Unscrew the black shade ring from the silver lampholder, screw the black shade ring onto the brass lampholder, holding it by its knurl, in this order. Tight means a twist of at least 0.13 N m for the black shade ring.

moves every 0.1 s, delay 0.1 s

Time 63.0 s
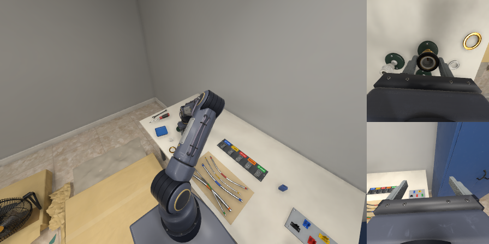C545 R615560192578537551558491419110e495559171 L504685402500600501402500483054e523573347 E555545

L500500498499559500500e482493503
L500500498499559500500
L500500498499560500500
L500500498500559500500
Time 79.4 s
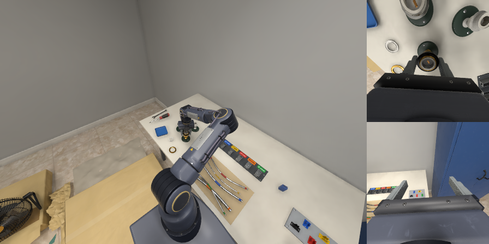C545 R615560192578537551557491419110e495559171 L504686402500600500599500514054e543593344 E555545

hold
L500500500501501500492
hold
L500500500500500500500
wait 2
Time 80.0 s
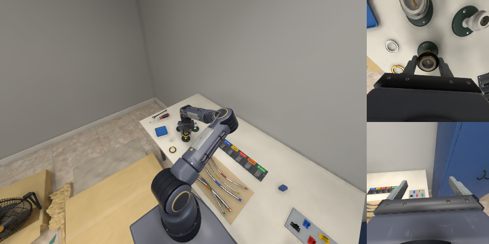C545 R615560192578537551557491419110e495559171 L504687402500600500599500513054e543593344 E555545

L500500500500524500500
L500500500500549500500e495492501
L500500500500560500500
L500500500500560500500
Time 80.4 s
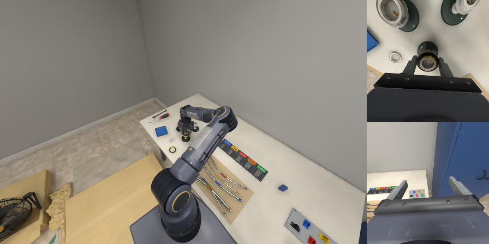C545 R615560192578537551558491419110e495559171 L504687402500600500586500449054e541590344 E555545

L500500500500561500500e490487502
L501500500500560500500
L501500499500560500500e490488502
L501500499500560500500
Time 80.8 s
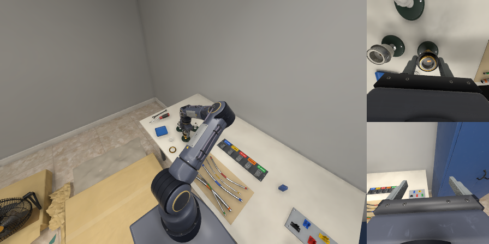C545 R615560192578537551558491419110e495559171 L504687402499600500528500404054e537585345 E555545

L501500499500561500500
L501500499500560499500e485487503
L501500499500561499500
L501500498500561500500
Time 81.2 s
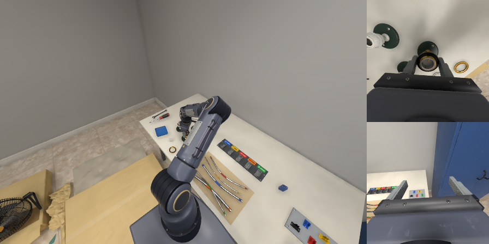C545 R615560192578537551558491419110e495559171 L504687402499600500443500418054e530579347 E555545

L501500498500560500500
L501500498499561500500e482489504
L501500498499560500500
L501500498499560500500
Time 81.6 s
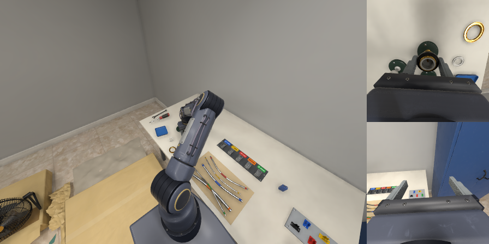C545 R615560192578537551558491419110e495559171 L504687402500600501400500491054e523574348 E555545

L500500498499560500500e482492503
L500500498499561500500
L500499498500560500500
L500499498500560500500
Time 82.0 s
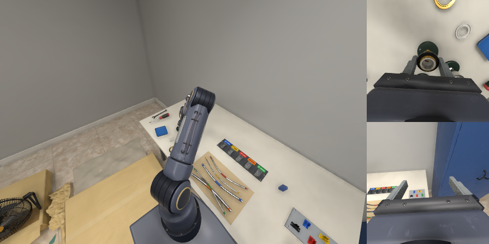C545 R615560192578537551558491419110e495559171 L504687402500600500438500579054e514571349 E555545

L500499498500560500500
L500499498500559500500e483496503
L500499499500560500500
L499499499500556500512
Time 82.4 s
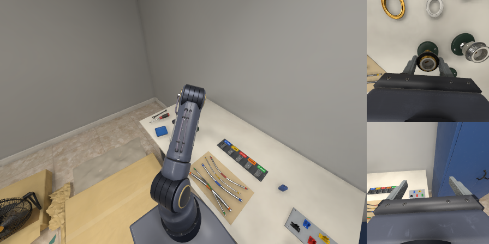C545 R615560192578537551558491419110e495559171 L504687402500600500520500598054e506569351 E555545

L499499499500535500500
L499499499500514500500
hold
L500499499500495500500
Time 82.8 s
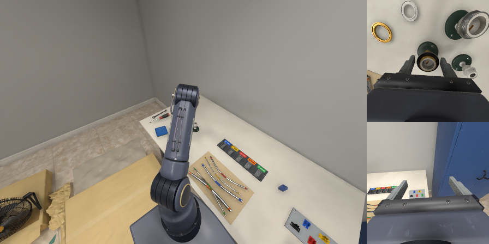C545 R615560192578537551558491419110e495559171 L504687402500600500541500591066e502568351 E555545

L500500499500475500500
L501500499500453500500
L501499500500442500500e522504497
L500499500500440500500
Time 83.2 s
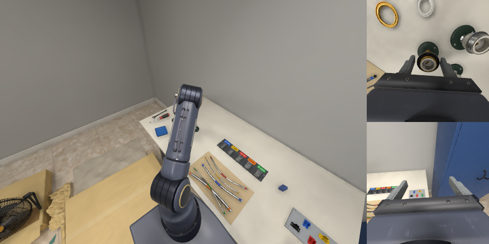C545 R615560192578537551557491419110e495559171 L504687402500600500485500599066e508569351 E555545

L500499499500440500500
L499499499500440500500
L500500499500440500500e523508496
L500500500500440500500
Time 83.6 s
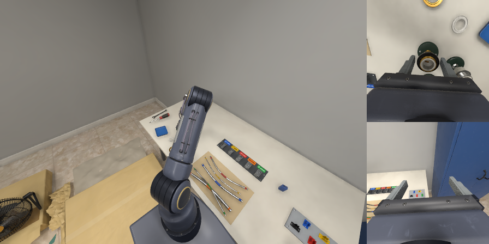C545 R615560192578537551557491419110e495559171 L504687402500600500414500552066e517572349 E555545

L500499499500440500500
L500499499500440500500
L500499499500440500500
L500500500500442500500e520513497
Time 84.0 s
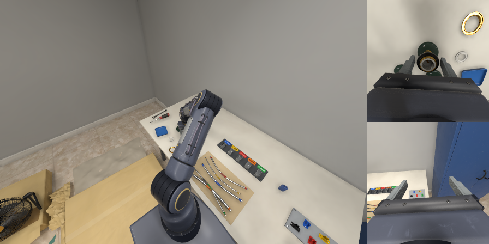C545 R615560192578537551557491419110e495559171 L504687402500600500406500466066e525575348 E555545

L500500499500441500500
L500500499500441500500
L499499499500440500500
L499499500500440500500e517515496
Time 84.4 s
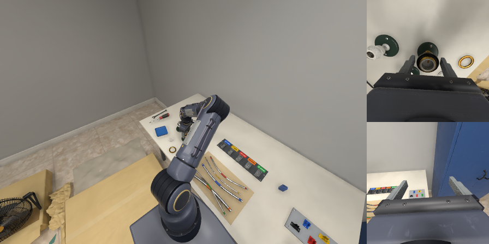C545 R615560192578537551557491419110e495559171 L504687402500600500475500403066e532581346 E555545

L500499499500441500500
L500500499500440500500
L500499499500440500500
L499499500500441500500e513514497
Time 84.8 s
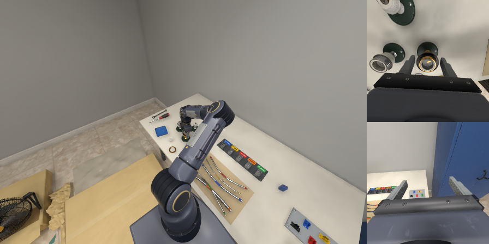C545 R615560192578537551558491419110e495559171 L504687402500600500559500419066e538586345 E555545

L499500499500441500500
L500500499500440501500
L500499499500441501500e510514497
L500499499501445500483
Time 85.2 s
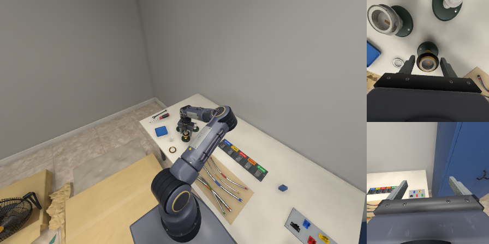C545 R615560192578537551557491419110e494559171 L504687402499600500600500493066e543593344 E555545

L499500499501465500500
hold
hold
L500499500
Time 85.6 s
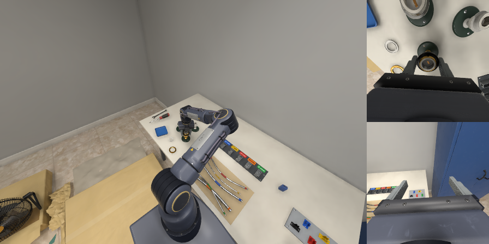C545 R615560192578537551557491419110e495559171 L504687402500600500599500514054e544594344 E555545

hold
L500499500500500500492
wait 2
L500499500500523500500
L500499500500546500500e494492502
L500499500500557500500
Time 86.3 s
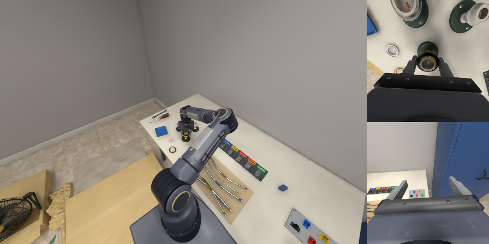C545 R615560192578537551558491419110e495559171 L504687402500600500596500472054e542592344 E555545

L500499500500559500500e492489502
L500499500500558500500
L500499500500557500500
L501499500500557500500e490488502
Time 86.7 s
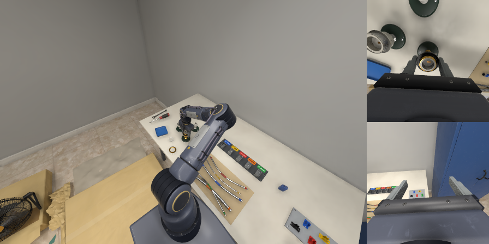C545 R615560192578537551558491419110e495559171 L504687402500600500553500415054e538587345 E555545

L501499499500558500500
L501499499500558500500
L501499499500557500500e487488503
L501499499500557500500
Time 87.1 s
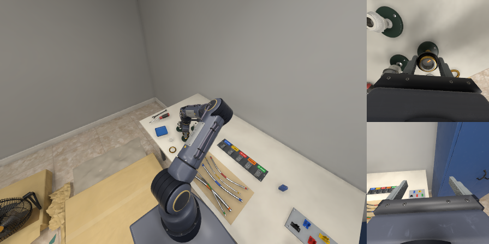C545 R615560192578537551558491419110e495559171 L504687402499600500472500404054e533582346 E555545

L501499499499558500500
L501499499499557499500e484489504
L501499498499557499500
L501499498500557500500
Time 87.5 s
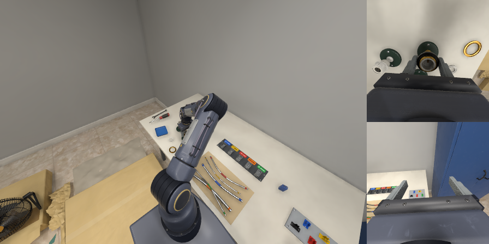C545 R615560192578537551558491419110e495559171 L504687402500600500406500466054e527577348 E555545

L501499498500557500500
L500499498500557500500e483491503
L500499498499557500500
L500499498499558500500
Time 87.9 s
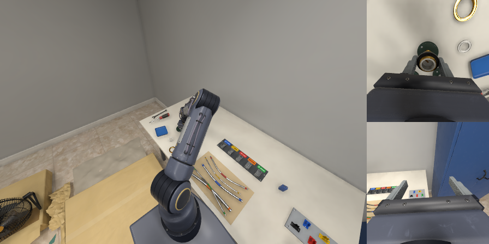C545 R615560192578537551558491419110e495559171 L504687402500600500408500539054e519573349 E555545

L500499498500556500500
L500499498500557500500
L500499499500557500500e482495503
L500499499500552500500
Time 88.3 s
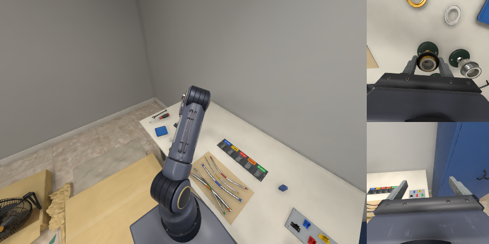C545 R615560192578537551558491419110e495559171 L504688402500600500466500594054e511570350 E555545

L500499499500549500500
L500499499500541500500
L500499499500533500500
L500499499500524500500
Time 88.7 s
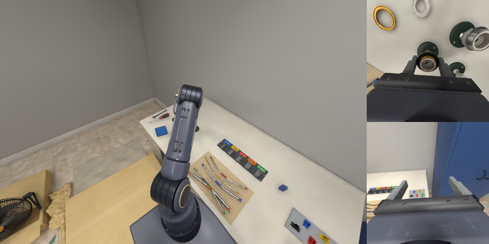C545 R615560192578537551558491419110e495559171 L504688402500600500529500596054e505569351 E555545

L500499499500517500500
L500499499500509500500
hold
L500499499500499500500
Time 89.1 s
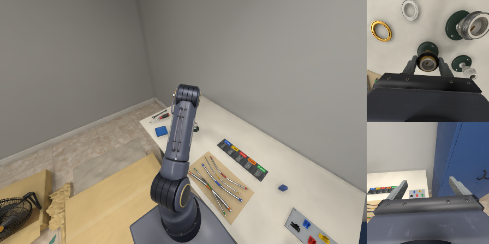C545 R615560192578537551557491419110e495559171 L504688402500600500538500592054e503569351 E555545

L500499499500499500500
L500499499500500500504
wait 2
L500499499500504500500
L500499499500507500500
L500499499500509500500
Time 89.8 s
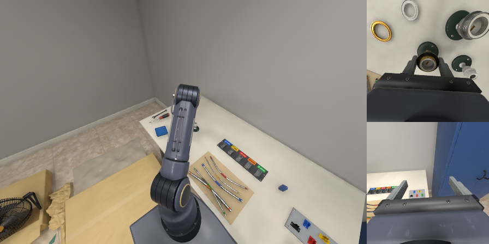C545 R615560192578537551557491419110e495559171 L504688402500600500542500591054e503569352 E555545

L500499499500509500500
hold
hold
L500499499500502500521
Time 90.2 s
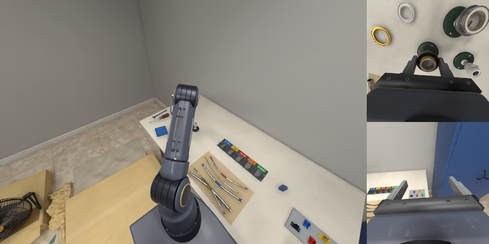C545 R615560192578537551557491419110e495559171 L504688402500600500547500588054e502569352 E555545

hold
hold
hold
hold
